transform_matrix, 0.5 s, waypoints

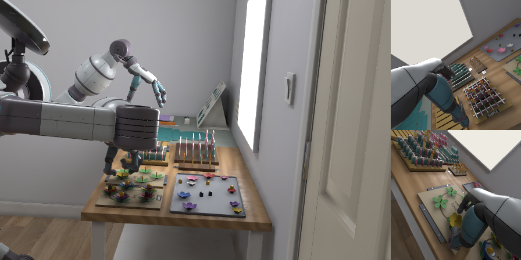R 478 230 24, 0 0 -100, 86 51 0, 28, tips 24 24 133, 25 91 135, 9 54 89. L 501 623 242, 0 0 -100, -100 0 0, 119, tips 21 14 152, 30 -130 154, 6 -130 154. Camera 742 -1548 538, -1 98 -18, 100 2 7
right matrix: -0.506 0.862 0.002 0.478 0.862 0.506 -0.003 0.230 -0.004 0.000 -1.000 0.024; gripper: 0.028; thumb: 0.024 0.024 0.133; index: 0.025 0.091 0.135; middle: 0.009 0.054 0.089
left matrix: 0.000 -1.000 0.000 0.501 -1.000 0.000 0.000 0.623 0.000 0.000 -1.000 0.242; gripper: 0.119; thumb: 0.021 0.014 0.152; index: 0.030 -0.130 0.154; middle: 0.006 -0.130 0.154

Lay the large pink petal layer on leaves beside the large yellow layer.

right matrix: -0.506 0.862 0.002 0.478 0.862 0.506 -0.003 0.230 -0.004 0.001 -1.000 0.032; gripper: 0.029; index: 0.024 0.091 0.135; middle: 0.009 0.054 0.092
